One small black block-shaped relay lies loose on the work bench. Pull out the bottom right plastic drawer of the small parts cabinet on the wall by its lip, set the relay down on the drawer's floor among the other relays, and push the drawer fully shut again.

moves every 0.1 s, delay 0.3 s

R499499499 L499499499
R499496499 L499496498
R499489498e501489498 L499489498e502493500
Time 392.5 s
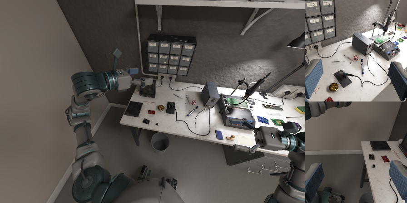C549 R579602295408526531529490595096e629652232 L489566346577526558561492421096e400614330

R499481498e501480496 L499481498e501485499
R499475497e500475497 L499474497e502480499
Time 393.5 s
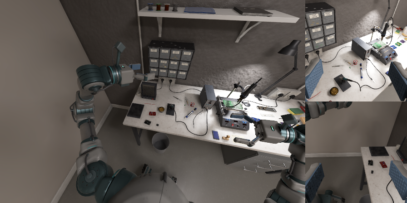C549 R582600301408525530529490595096e632650236 L492564352577526558561492421096e404614335

R500492500e500489497
hold
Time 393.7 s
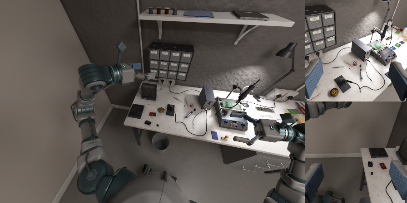C549 R582600302408525530529490595096e633650237 L492565353577526558561492421096e405615336

hold
L499497499
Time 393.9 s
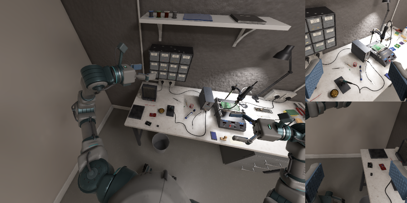C549 R583602303408525530529490595096e633650237 L493566355577526558561492421096e405615337

hold
hold
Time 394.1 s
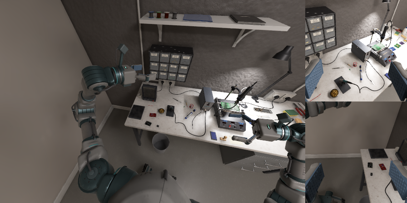C549 R583602303408526530529490595096e633649236 L493567355577526558561492421096e404615336

B500499503
B500497510
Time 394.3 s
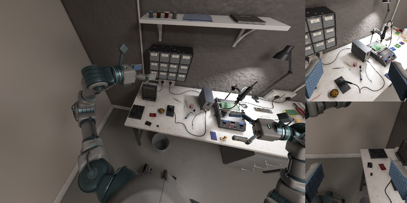C549 R583602303408526530529490595096e633649236 L493567355577526558561492421096e404615336

B501495519
B501492527
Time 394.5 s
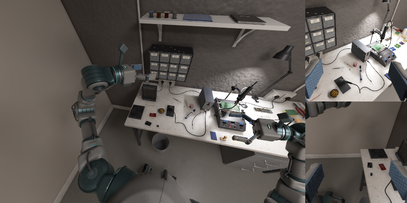C549 R583602303408526530529490595096e633649236 L493566355577526558561492421096e405615336

B501490535
B501487543
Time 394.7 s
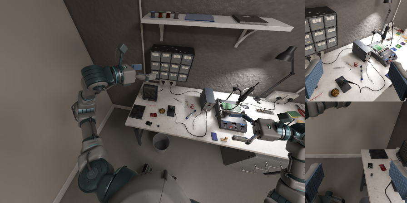C549 R583602303408526530529490595096e633649235 L493566355577526558561492421096e405615337

B501485550
B502484556
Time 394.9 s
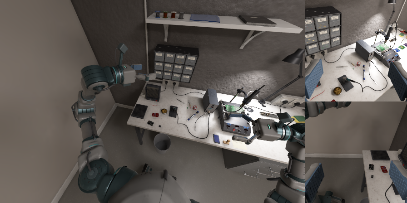C549 R583602303408526530529490595096e633649234 L493567354577526558561492421096e406615337

B502482562
B502481567
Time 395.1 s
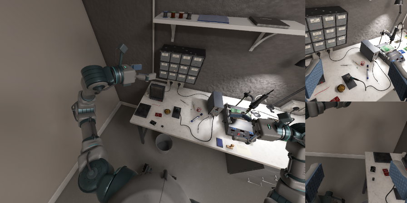C549 R583602303408526530529490595096e633649233 L493566354577526558561492421096e406615338

B503479572
B504478577
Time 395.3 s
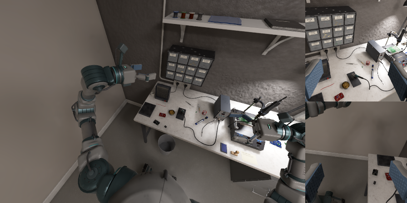C549 R583602303408526530529490595096e633649233 L493566355577526558561492421096e406615339

B503477580
B503477580
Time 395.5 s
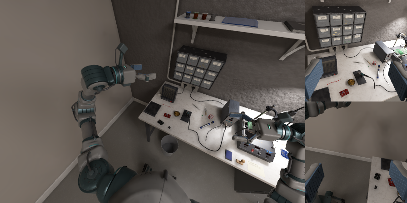C549 R583602303408526530529490595096e632649233 L493566355577526558561492421096e406615339

B503477582
B503476583
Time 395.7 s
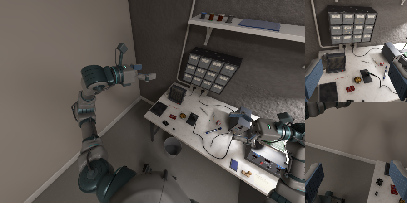C549 R583602303408526530529490595096e632649232 L493566355577526558561492421096e407615339

B503477581
B504477581
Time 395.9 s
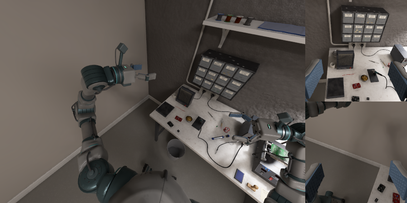C549 R583602303408526530529490595096e632649232 L493566355577526558561492421096e407615340

B503478579
B503478575
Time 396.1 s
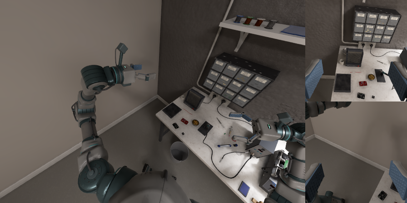C549 R583602303408526530529490595096e632649232 L493566355577526558561492421096e407615340

B503480570
B503481566
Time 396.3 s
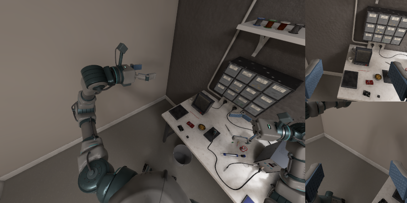C549 R583602303408526530529490595096e632649232 L493566355577526558561492421096e407615340

B502483559
B501484554
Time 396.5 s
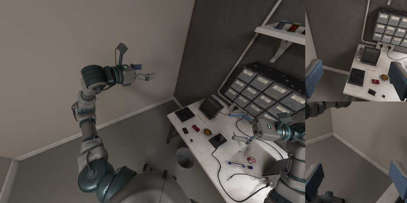C549 R583602303408526530529490595096e632649233 L493566355577526558561492421096e406615339

B501487547
B501489540
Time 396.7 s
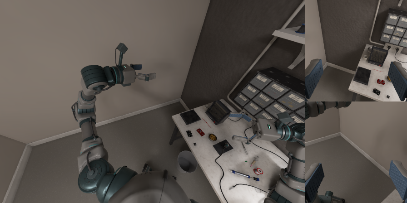C549 R583602303408525530529490595096e633649236 L493566355577526558561492421096e404615337

B501491532
B501493524
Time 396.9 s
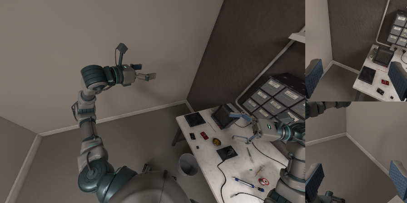C549 R582602303408525530529490595096e632649234 L493566355577526558561492421096e405615338

B501495515
B500498507
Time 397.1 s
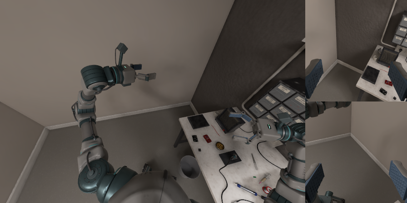C549 R582602303408525530529490595096e632649235 L493566355577526558561492421096e405615338

hold
hold
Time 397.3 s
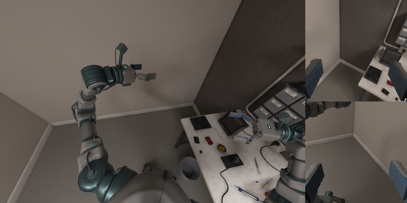C549 R582602303408525530529490595096e632649235 L493566355577526558561492421096e404615337

hold
hold
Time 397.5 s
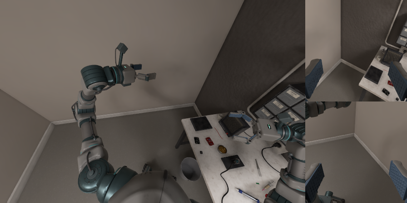C549 R582602303408525530529490595096e632649236 L492566355577526558561492421096e404615336

hold
hold
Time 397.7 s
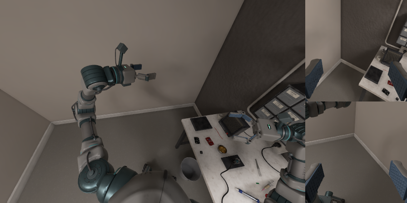C549 R582602303408525530529490595096e633649236 L493566355577526558561492421096e404615337

R508502498500506499480
R518506497499512499500
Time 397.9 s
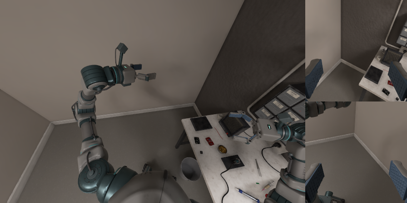C549 R583602303408526530529490595096e633649236 L493566355577526558561492421096e404615336

R528510495498518499500
R536513495498523498500
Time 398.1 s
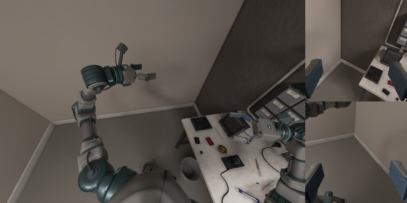C549 R583602303409526531530490595096e633649236 L493566355577526558561492421096e404615336

R540515494498527498500
R542516495497528498500e496506455
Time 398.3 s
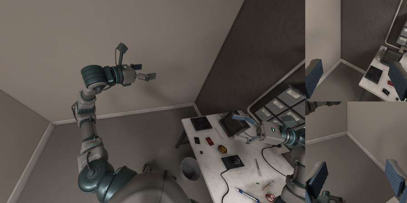C549 R588604303413527541540491591079e634649230 L493566354577526558561492421096e405615336

R543516495497528498500e492511466
R543515495497528499500e490514473
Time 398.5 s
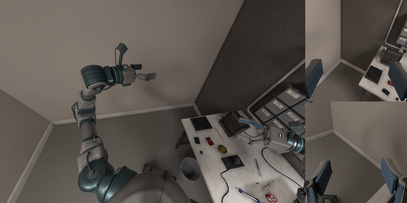C549 R594606302420528552552491585076e635649219 L493566354577526558561492421096e405615336

R542515495496528499500e490513478
R542516495496528499500
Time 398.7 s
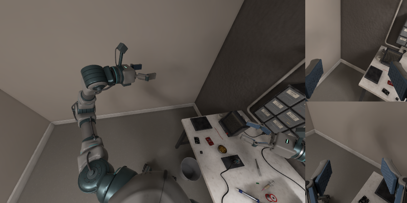C549 R603610301433531567569492572076e634650209 L493566355577526558561492421096e404615337

R542516494496528500500
R543516494496528500500
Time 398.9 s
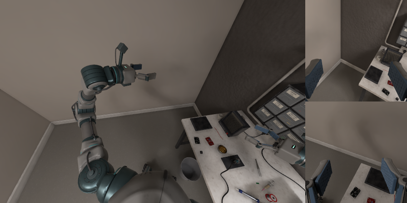C549 R613613300448533579582492557076e631653203 L493566355577526558561492421096e404615337

R543515494496529500500
R543516494497529501500
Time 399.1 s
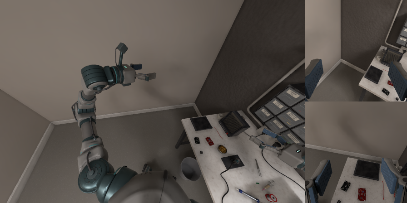C549 R625618299471536589594494534076e629656199 L493566355577526558561492421096e404615337

R543516494497529502500
R542516493497529502500
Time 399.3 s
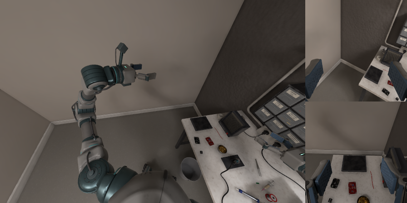C549 R634622297489539592599494514076e627659196 L493566355577526558561492421096e404615337

R542516493497528502500
R543516493497528502500
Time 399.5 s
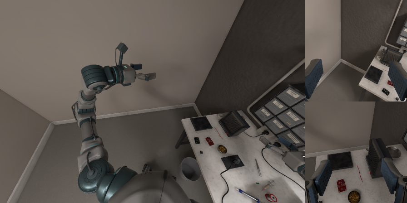C549 R644626296509541591600495493076e625660193 L493566355577526558561492421096e404615337

R543516492497529503500
R542517492498529503500
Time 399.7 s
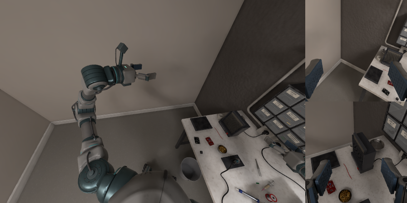C549 R651628295522542588597496477076e625661192 L493566355577526558561492421096e404615337

R542516492498529503500
R541516492498529503500
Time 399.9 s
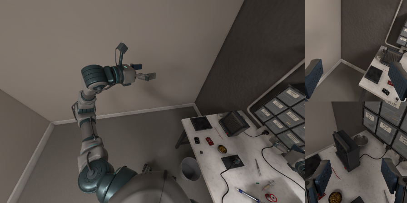C549 R663633293543545578588497453076e625660192 L493566355577526558561492421096e404615337

R541516492499529503500
R540516492499528504500
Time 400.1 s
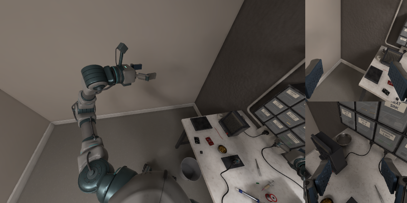C549 R672637291557547567577498436076e626659193 L493566355577526558561492421096e404615337

R539516492499528504500e514480520
R536515493499526503500e514475519
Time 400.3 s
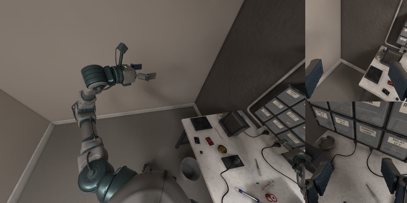C549 R682640289569550552561498421076e628657195 L493566355577526558561492421096e404615337

R528511493500521503500e511478515
R520506494501515502500e508485514
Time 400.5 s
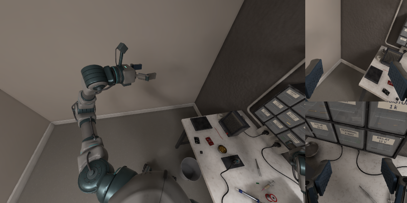C549 R691644288577552537544499410076e630654198 L493566355577526558561492422096e404615337

R509503497500508501500e504494510
hold
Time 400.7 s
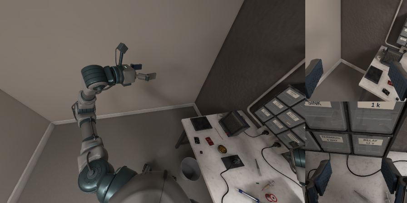C549 R698648286581554522527499404076e633649202 L493566355577526558561492422096e404615337

R498498499
hold
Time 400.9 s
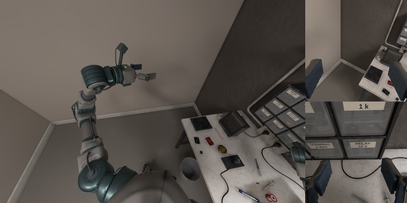C549 R702649285582554516519500402076e635645204 L493566355577526558561492422096e404615337

hold
hold
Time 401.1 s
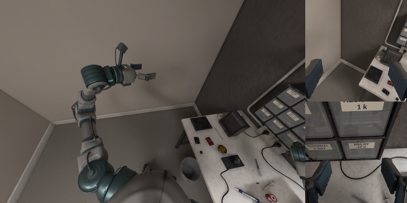C549 R702649285583555514516500401076e635644205 L493566355577526558561492421096e404615337

R498498499
R497497499
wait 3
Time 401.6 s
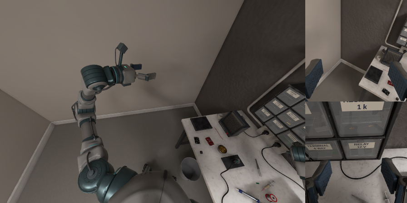C549 R702649285583555514517500401076e635644205 L493566355577526558561492421096e404615337

R503506497500500501500e501495497
R508515496500500502500e501492494
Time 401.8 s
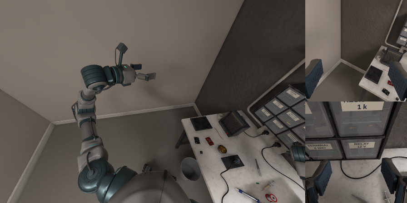C549 R702649285583555514517500401076e635644205 L493566355577526558561492421096e404615337

R513522494500500502500e500497496
R516526494500500503500
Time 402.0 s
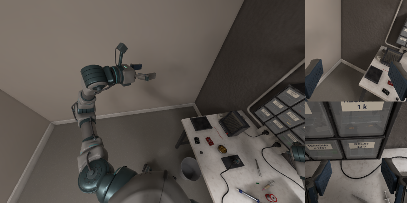C549 R702649285582555514517500401076e635644205 L493566355577526558561492421096e404615337

R517523496
R516517499500500501500
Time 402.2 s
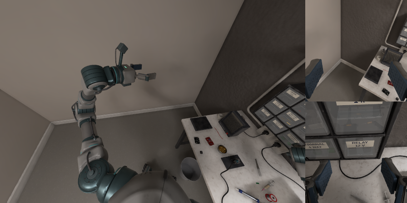C549 R705654284582556514516500401076e636642203 L493566355577526558561492421096e404615337

R512510500
R508504501
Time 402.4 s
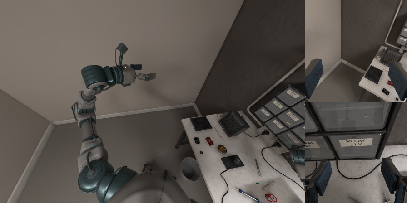C549 R709660283580558513516500401076e635643203 L493566355577526558561492421096e404615337

R504500500
hold
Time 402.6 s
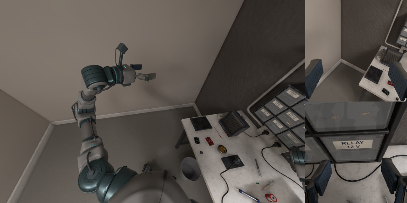C549 R712663283580559513516500401076e635645204 L493566355577526558561492421096e404615337

hold
hold
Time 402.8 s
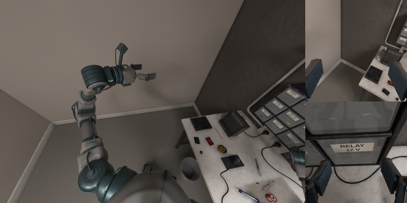C549 R714665283580559513516500401076e635646205 L493566355577526558561492421096e404615337

hold
hold
hold
